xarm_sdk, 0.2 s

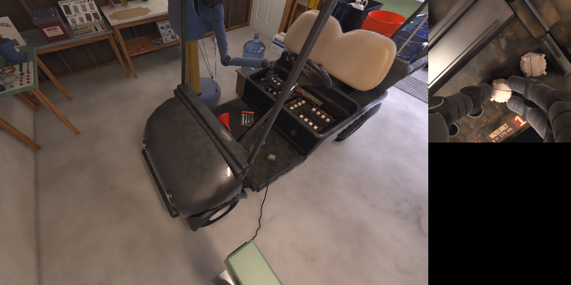R 461 -776 533, 0 0 -100, -68 -73 0, 20, tips 0 -22 176, 15 20 178, -15 21 177. Base. Camera -934 -1978 1822, 29 51 -81, 87 -50 0
arm.set_servo_cartesian([461.1, -776.4, 533.1, 179.8, -0.2, -43.0])
arm.set_gripper_position(111)
arm.move_thumb(0.0, -22.1, 175.6)
arm.move_index(15.2, 19.6, 177.6)
arm.move_middle(-15.2, 21.2, 177.1)
base.move(0.0, 0.0, 0.0)

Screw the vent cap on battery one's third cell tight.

arm.set_servo_cartesian([461.4, -776.6, 531.4, 180.2, 0.1, -61.0])
arm.set_gripper_position(28)
arm.move_thumb(0.0, 2.6, 164.6)
arm.move_index(15.2, -0.5, 169.7)
arm.move_middle(-15.2, 1.5, 169.5)
